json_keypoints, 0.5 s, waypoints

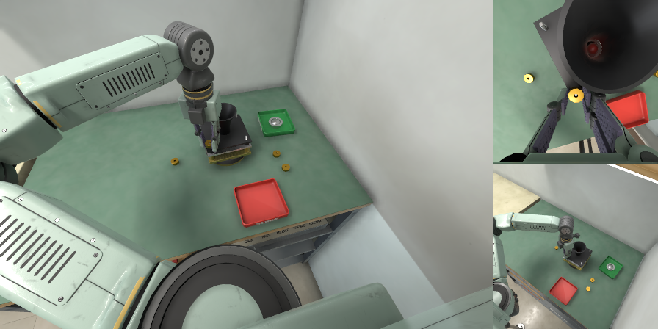R 639 -22 120, 0 0 -100, -37 -93 0, 24. Base. Head -15 52. Camera 229 -20 520, 60 -16 -79, -26 -96 0
{"arm": {"points": [639.7, -21.5, 240.0, 647.5, -1.3, 119.9, 631.2, -42.0, 120.0]}, "base": [0.0, 0.0, 0.000], "head": [-0.266, 0.905]}

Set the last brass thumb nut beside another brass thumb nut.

{"arm": {"points": [639.0, -21.6, 243.1, 627.2, -8.9, 123.1, 650.7, -34.5, 123.1]}, "base": [-0.4, 0.1, 0.000]}
